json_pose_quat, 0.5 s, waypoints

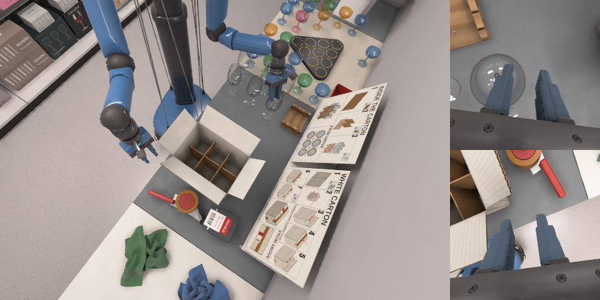R 639 -129 316, 25 18 -95, 58 -81 0, 30. L 386 454 218, 49 4 -87, 34 -93 15, 30. Base. Camera 908 56 1105, -30 12 -94, 16 98 7
{"right": {"position": [0.639, -0.129, 0.316], "rotation": [0.048, -0.940, -0.302, -0.149], "gripper": 0.030}, "left": {"position": [0.386, 0.454, 0.218], "rotation": [0.031, 0.949, 0.186, 0.254], "gripper": 0.030}, "base": [0.000, 0.000, 0.000]}

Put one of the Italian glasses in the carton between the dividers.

{"right": {"position": [0.638, -0.130, 0.317], "rotation": [0.048, -0.940, -0.303, -0.150]}, "left": {"position": [0.386, 0.454, 0.196], "rotation": [0.030, 0.948, 0.186, 0.256]}}
